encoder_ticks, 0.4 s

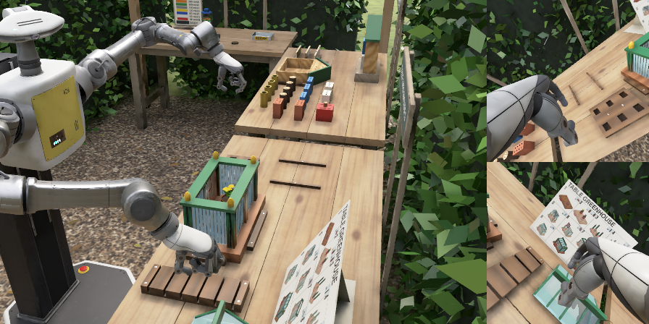R joints 71 76 -74 93 82 -46 23, 738 -415 179, -2 1 -100, 97 25 -1, 18, tips 16 27 122, 17 75 123, 6 47 80, -11 43 71. L joints 35 99 -24 125 79 -65 46, 560 441 295, -2 -1 -100, -100 1 2, 20, tips 16 -26 122, 17 -76 124, 6 -47 80, -11 -43 71. Torso joints 671. Base. Camera 1064 -1183 926, -24 84 -48, 96 27 -1
2854,2909,1207,3101,2979,1521,2313,18,16,27,122,17,75,123,6,47,80,-11,43,71,2449,3176,1770,3475,2952,1313,2575,20,16,-26,122,17,-76,124,6,-47,80,-11,-43,71,671,0,0,2048

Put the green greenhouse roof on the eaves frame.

2827,2848,1210,2900,2987,1536,2281,18,16,27,122,17,74,123,6,47,80,-11,43,71,2449,3176,1770,3475,2952,1313,2575,20,16,-25,122,17,-76,124,6,-47,80,-11,-44,71,671,0,0,2048
